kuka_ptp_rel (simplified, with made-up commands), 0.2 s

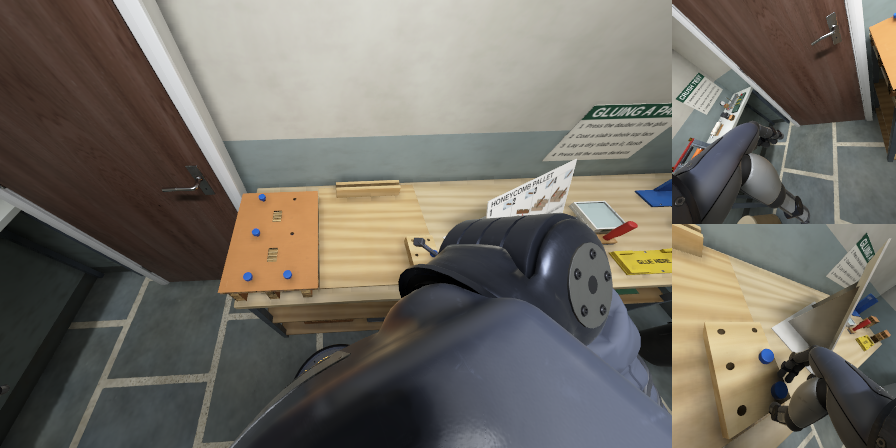R joints -53 16 25 118 -8 -65 85, 136 -509 58, 0 0 -100, 10 -100 0, 37, tips 15 21 124, 24 73 125, 6 73 125, -9 40 66, -21 39 60. L joints 41 108 -66 131 54 -33 48, 379 420 299, 0 0 -100, -100 0 0, 96, tips 15 12 123, 21 -106 124, 4 -106 125, -13 -107 122, -28 -104 102. Torso joints 916. Base. Head -38 55. Camera 107 -44 766, 45 -35 -82, -61 -79 0

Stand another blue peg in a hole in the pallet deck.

R: PTP_REL {A1 -0.03, A2 0.01, A3 0.03, A4 -0.07, A5 0.04, A6 0.10, A7 0.00}
R: GRIP(33.2)
R: SET_thumb({thumb_x -0.1, thumb_y 3.3, thumb_z 0.0})
R: SET_index({index_x 0.0, index_y -3.5, index_z 0.0})
R: SET_middle({middle_x 0.0, middle_y -4.4, middle_z 0.0})
L: PTP_REL {A1 0.02, A2 0.01, A3 0.01, A4 0.06, A5 -0.04, A6 -0.06, A7 0.06}
